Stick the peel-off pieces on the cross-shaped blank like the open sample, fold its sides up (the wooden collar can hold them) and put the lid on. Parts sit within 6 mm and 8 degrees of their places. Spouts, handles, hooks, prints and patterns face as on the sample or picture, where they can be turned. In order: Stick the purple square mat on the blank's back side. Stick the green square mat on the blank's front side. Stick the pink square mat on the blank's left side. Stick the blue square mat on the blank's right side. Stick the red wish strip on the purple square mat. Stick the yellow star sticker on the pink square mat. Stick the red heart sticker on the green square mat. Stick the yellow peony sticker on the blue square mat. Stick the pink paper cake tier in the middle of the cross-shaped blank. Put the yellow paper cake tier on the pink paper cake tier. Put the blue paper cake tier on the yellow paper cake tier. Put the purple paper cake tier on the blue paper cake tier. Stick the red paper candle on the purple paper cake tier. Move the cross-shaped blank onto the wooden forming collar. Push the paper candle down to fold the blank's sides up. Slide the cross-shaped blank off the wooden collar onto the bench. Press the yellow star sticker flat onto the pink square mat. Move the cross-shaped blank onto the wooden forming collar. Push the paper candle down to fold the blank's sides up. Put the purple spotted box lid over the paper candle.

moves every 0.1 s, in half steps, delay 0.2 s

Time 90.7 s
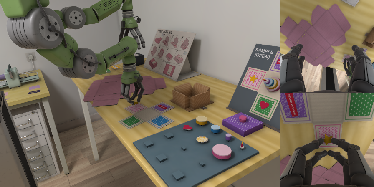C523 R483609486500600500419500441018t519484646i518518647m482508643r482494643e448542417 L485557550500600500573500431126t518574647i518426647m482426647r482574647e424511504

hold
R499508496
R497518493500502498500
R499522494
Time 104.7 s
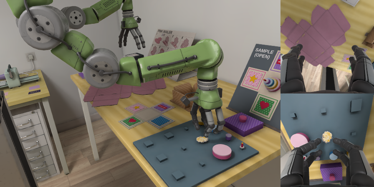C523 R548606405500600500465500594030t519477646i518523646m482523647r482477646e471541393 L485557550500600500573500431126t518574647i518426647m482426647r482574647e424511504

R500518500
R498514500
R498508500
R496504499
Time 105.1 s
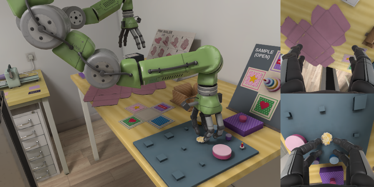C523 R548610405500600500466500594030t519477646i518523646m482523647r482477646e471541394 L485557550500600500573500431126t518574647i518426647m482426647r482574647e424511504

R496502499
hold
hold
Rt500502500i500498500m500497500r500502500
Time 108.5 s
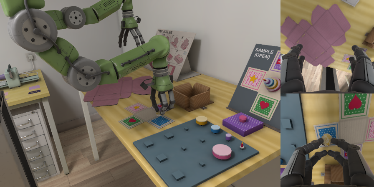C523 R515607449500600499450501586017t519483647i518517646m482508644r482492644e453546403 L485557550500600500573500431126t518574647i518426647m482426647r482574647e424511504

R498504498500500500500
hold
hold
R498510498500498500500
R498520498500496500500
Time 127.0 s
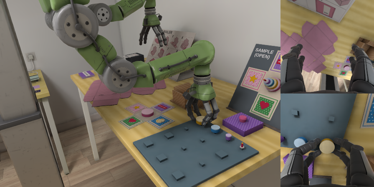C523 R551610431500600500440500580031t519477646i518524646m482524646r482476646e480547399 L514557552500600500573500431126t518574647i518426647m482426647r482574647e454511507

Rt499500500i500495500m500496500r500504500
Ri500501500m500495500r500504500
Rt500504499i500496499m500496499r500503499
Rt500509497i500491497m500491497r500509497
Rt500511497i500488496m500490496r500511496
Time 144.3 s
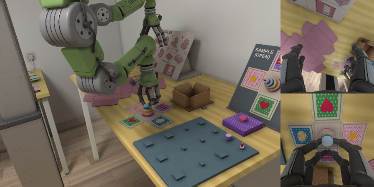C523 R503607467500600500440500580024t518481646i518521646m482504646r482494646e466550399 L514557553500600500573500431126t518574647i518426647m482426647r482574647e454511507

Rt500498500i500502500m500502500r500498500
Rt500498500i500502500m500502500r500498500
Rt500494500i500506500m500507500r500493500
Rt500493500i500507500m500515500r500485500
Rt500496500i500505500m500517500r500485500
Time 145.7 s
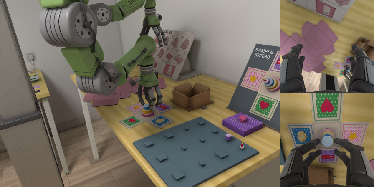C523 R503607466500600500440500580035t518474647i518526646m482526647r482475647e466550398 L514557553500600500573500431126t518574647i518426647m482426647r482574647e454511507

R527428470t500503499i500496499m500496499r500504499
R549442449t501500500i500498500m500499500r500501500
R568464432t500499500
R578484422i500500501
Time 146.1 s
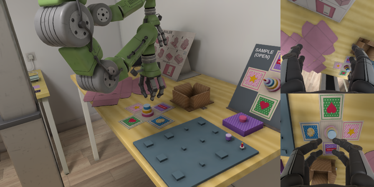C523 R507594463500600501440500580025t518480646i518521646m482520646r482479646e466548398 L514557553500600500573500431126t518574647i518426647m482426647r482574647e454511507

R582494421m500501500
R582500421
R582500421
R581500418
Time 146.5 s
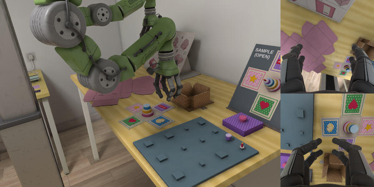C523 R524591447500600501441499580026t518479647i518521647m482521647r482479646e467546396 L514557552500600500573500431126t518574647i518426647m482426647r482574647e454511507

R581500418e530486501 Le502502500
R580500420
R582500421
R583500419
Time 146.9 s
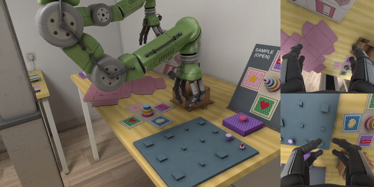C523 R541591430500600501440499580026t518479647i518521647m482521647r482479646e472545396 L514557552500600500573500431126t518574647i518426647m482426647r482574647e454511507

R582500421
R578510422
R573522429
R551538448
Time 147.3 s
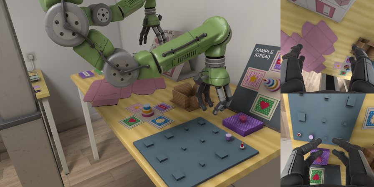C523 R561592411499600500441499580026t518478647i518521647m482521647r482479646e486542395 L514557552500600500573500431126t518574647i518426647m482426647r482574647e454511507

R532548467
R513544484t500501500
R503530496
R498514502
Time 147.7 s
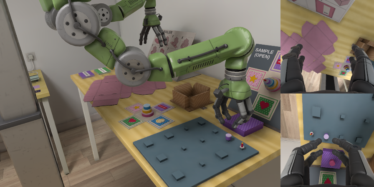C523 R569600403499600500440499580026t518478647i518521647m482521647r482479646e492541394 L514557552500600500573500431126t518574647i518426647m482426647r482574647e454511507

hold
R498500500
hold
hold
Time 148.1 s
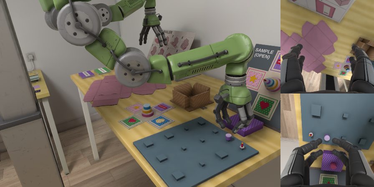C523 R569603404500600500440500580025t518479646i518521647m482521647r482479646e492542394 L514557552500600500573500431126t518574647i518426647m482426647r482574647e454511507

hold
R500506500
R500514500
R500520500
R498522500
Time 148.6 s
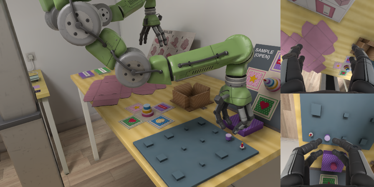C523 R569605404500600500440500580025t518479646i518521647m482521647r482479646e492542394 L514557552500600500573500431126t518574647i518426647m482426647r482574647e454511507

R498520500
R498518500
R498512500
R498506500
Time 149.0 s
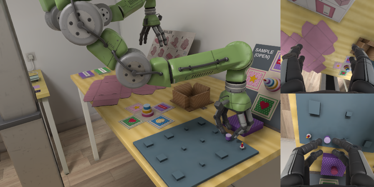C523 R569609404500600500440500580025t518479646i518521647m482521647r482479646e492543394 L514557552500600500573500431126t518574647i518426647m482426647r482574647e454511507

R498502500
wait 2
Rt500503500i500497500m500497500r500502500
Rt500505500i500495500m500495500r500505500
Ri500495500
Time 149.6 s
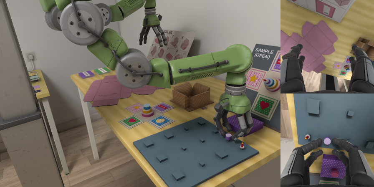C523 R569610404500600500440500580025t518479646i518521647m482521647r482479646e492543394 L514557552500600500573500431126t518574647i518426647m482426647r482574647e454511507

Rt500505500i500495500m500495500r500505500
Rt500505500i500495500m500495500r500505500
Rt501500500i500499500m500495500r500505500
Rt500499500m500495500r500505500
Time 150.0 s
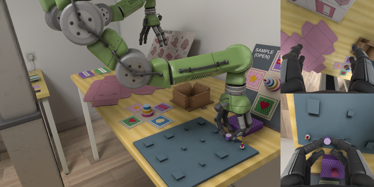C523 R569610404500600500440500580015t518485647i518516647m482516647r482484646e492543394 L514557552500600500573500431126t518574647i518426647m482426647r482574647e454511507

Ri500500499m500495500r500505500
Rm500495500r500505500
Rm500495500r500505500
Rm500495500r500505500
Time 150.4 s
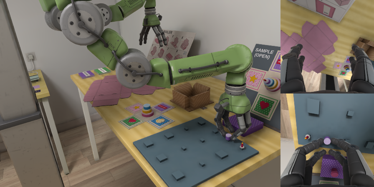C523 R569610404500600500440500580017t518484647i518517647m482510647r482490647e492543394 L514557552500600500573500431126t518574647i518426647m482426647r482574647e454511507

Rt500504498i500495498m500496498r500504498
Rt500509496i500487495m500489494r500510494
Rt500514494i500480492m500483490r500517490
Rt500514495i500480492m500483491r500517491
Rt500513495m500483491
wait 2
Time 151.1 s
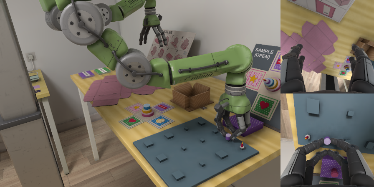C523 R569610404500600500440500580012t518486646i518515646m482505645r482495645e492543394 L514557552500600500573500431126t518574647i518426647m482426647r482574647e454511507

hold
hold
hold
R498498502
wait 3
R498494500
R498488498
R498478498
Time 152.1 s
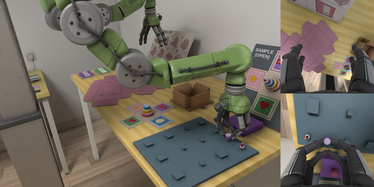C523 R569610404500600500440500580012t518486646i518515646m482505645r482495645e492543394 L514557552500600500573500431126t518574647i518426647m482426647r482574647e454511507

R496464501
R484448513
R466440531
R445452550
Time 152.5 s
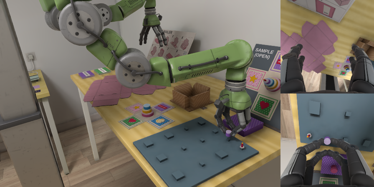C523 R569606404500600500440500580012t518486646i518515646m482505645r482495645e492543394 L514557552500600500573500431126t518574647i518426647m482426647r482574647e454511507

R428472565
R421490572
R421496572
R421500572
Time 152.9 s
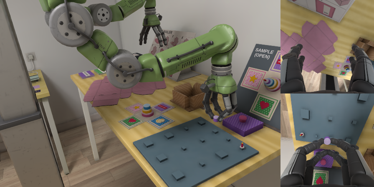C523 R557596416501600500440501580012t518486646i518515646m482505645r482495645e480544396 L514557552500600500573500431126t518574647i518426647m482426647r482574647e454511507

R421500572
R421500572
R421500572
R421500572
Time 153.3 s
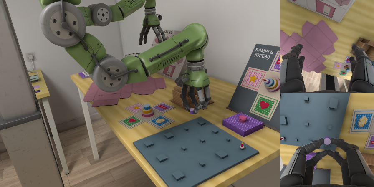C523 R542596429501600499441501580012t518486646i518515646m482505645r482495645e473545396 L514557552500600500573500431126t518574647i518426647m482426647r482574647e454511507

R421500572
R421502572
R421502572
R425500571
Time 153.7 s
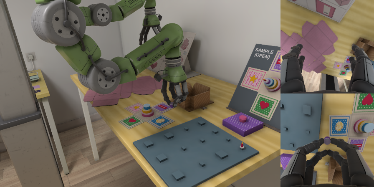C523 R524596447501600499441501580012t518486646i518515646m482505645r482495645e467546395 L514557552500600500573500431126t518574647i518426647m482426647r482574647e454511507

R428498565
R438500556
R450500544
R469504527
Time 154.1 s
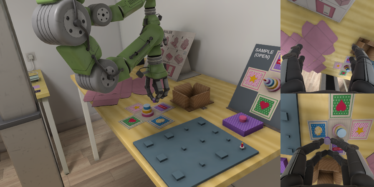C523 R510596460501600499441501580012t518486646i518515646m482505645r482495645e466547397 L514557552500600500573500431126t518574647i518426647m482426647r482574647e454511507

R486508514
R495508503
hold
hold
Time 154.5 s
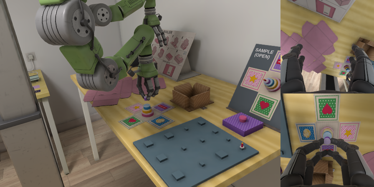C523 R503597467501600499441501580012t518486646i518515646m482505645r482495645e466547399 L514557553500600500573500431126t518574647i518426647m482426647r482574647e454511507

hold
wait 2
R498500498
hold
hold
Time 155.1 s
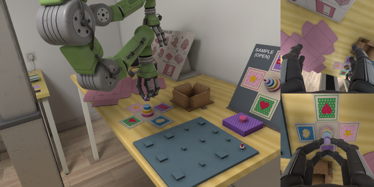C523 R502598467500600500440500580012t518486646i518515646m482505645r482495645e466547399 L514557553500600500573500431126t518574647i518426647m482426647r482574647e454511507

hold
R498510498
R499522496
R499524496
R500518498
R500512498
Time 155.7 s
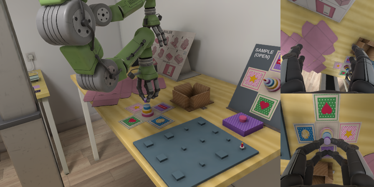C523 R502600466500600500440500580012t518486646i518515646m482505645r482495645e466548399 L514557553500600500573500431126t518574647i518426647m482426647r482574647e454511507

R498510498t500510496i500485494m500487494r500513494
R498504498t500503499i500495498m500496498r500504498
R498498498t500499500i500501500m500501500r500499500
Rt500499500i500501500m500501500r500499500
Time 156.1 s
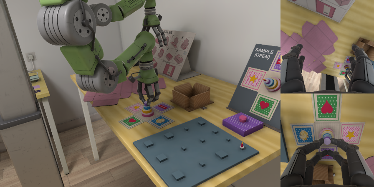C523 R502604466500600500440500580012t518486646i518515646m482505645r482494645e466548399 L514557553500600500573500431126t518574647i518426647m482426647r482574647e454511507

Rt500498500i500502500m500502500r500498500
Rt500498500i500502500m500502500r500498500
Rt500495500i500505500m500507500r500493500
Rm500510500r500490500
Rt500498500i500502500m500510501r500491501
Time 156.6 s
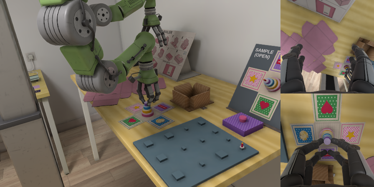C523 R502603466500600500440500580020t518482647i518518646m482509646r482491646e466548398 L514557553500600500573500431126t518574647i518426647m482426647r482574647e454511507

Ri500499500r500494501
Rr500497501
Rr500498500
hold
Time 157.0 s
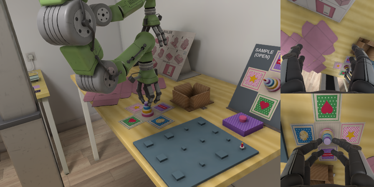C523 R502603466500600500440500580023t518480647i518520646m482518647r482482646e466548398 L514557552500600500573500431126t518574647i518426647m482426647r482574647e454511507

Rr500499500
hold
R500496500t500503500i500498500m500497500r500502500
R500480500t500502499i500497499m500497499r500503499
R503462494t500506498i500491497m500490497r500509497
R516448478t500501500i500500501m500499500r500500501
R535446459t500504499i500495499m500494498r500505499
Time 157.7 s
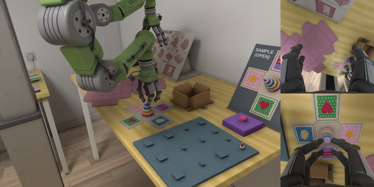C523 R503601467500600500440500580019t518482646i518517646m482517646r482483646e466548399 L514557553500600500573500431126t518574647i518426647m482426647r482574647e454511507

R555460438t500499502i500502502m500503502r500498502
R569480424t500502500i500496499m500497499r500504499
R575492417t500506498i500490497m500491497r500510497
R577498418t500500501i500501501m500502501r500499501
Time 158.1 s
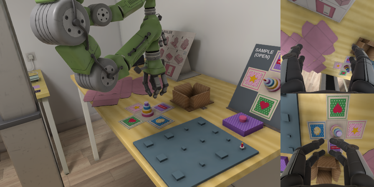C523 R514591455500600501440500580013t518485646i518514646m482513646r482486646e466546396 L514557552500600500573500431126t518574647i518426647m482426647r482574647e454511507

R577500418t500498501
R579500418r500493502
R577500418
R577500418
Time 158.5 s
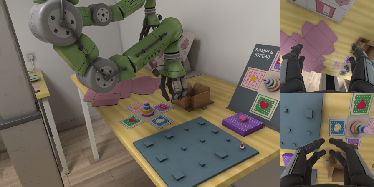C523 R528591440500600501440499580012t518486647i518513646m482513646r482487646e467545394 L514557552500600500573500431126t518574647i518426647m482426647r482574647e454511507

R577500418i500501500m500501500
R579500418
R577500418
R577500416
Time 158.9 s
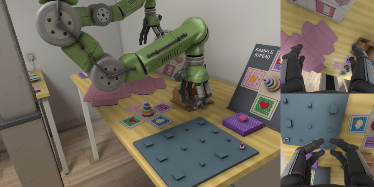C523 R545591423500600501440499580014t518485647i518515647m482515647r482484647e473544395 L514557552500600500573500431126t518574647i518426647m482426647r482574647e454511507

R577500418
R576502420
R574510421
R567524428
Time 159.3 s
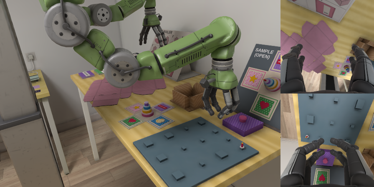C523 R561591405500600501440499580015t518485647i518516647m482515647r482484647e484542394 L514557552500600500573500431126t518574647i518426647m482426647r482574647e454511507

R549540447
R530548468500502498500
R510540488
R501526496
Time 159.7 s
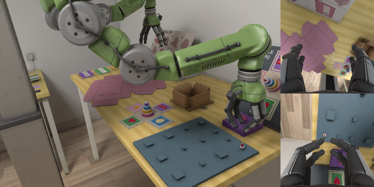C523 R574597392499600500441499580015t518485647i518516647m482515647r482484647e496539391 L514557552500600500573500431126t518574647i518426647m482426647r482574647e454511507

R498514502
R498506502
R498502500
hold
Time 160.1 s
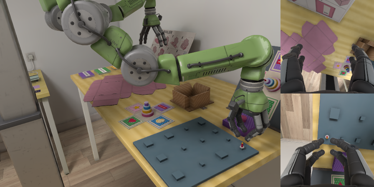C523 R575603391500600501441499581015t518485647i518516647m482515647r482484647e497540390 L514557552500600500573500431126t518574647i518426647m482426647r482574647e454511507

hold
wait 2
R498498502
hold
R498498502
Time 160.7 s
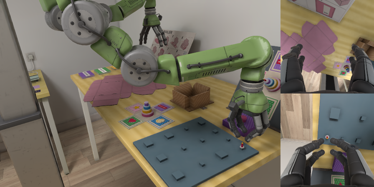C523 R575603391500600501441500581015t518485647i518516647m482515647r482484647e497540390 L514557552500600500573500431126t518574647i518426647m482426647r482574647e454511507

hold
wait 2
R500506500
R500514500
R500520502
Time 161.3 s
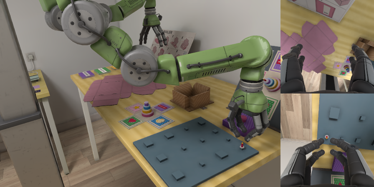C523 R575603391500600501441500581015t518485647i518516647m482515647r482484647e497540390 L514557552500600500573500431126t518574647i518426647m482426647r482574647e454511507

R498524500
R498522500
R498516500
R498510500
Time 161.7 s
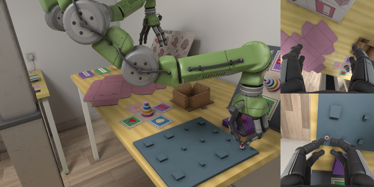C523 R575608391500600500441500581015t518485647i518516647m482515647r482484647e498541390 L514557552500600500573500431126t518574647i518426647m482426647r482574647e454511507

R496506499
R496504499
hold
hold
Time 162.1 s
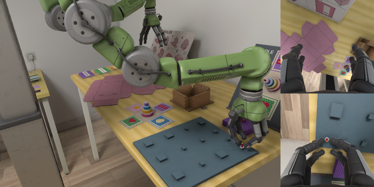C523 R575610392500600501441500581015t518485647i518516647m482515647r482484647e498541390 L514557552500600500573500431126t518574647i518426647m482426647r482574647e454511507

Rt500503500i500496500m500497500r500503500
Rt500505500i500494500m500495500r500505500
Rt500505500m500495500
Rt500505500i500494500m500495500r500505500
Rt500505500i500494500m500495500r500505500
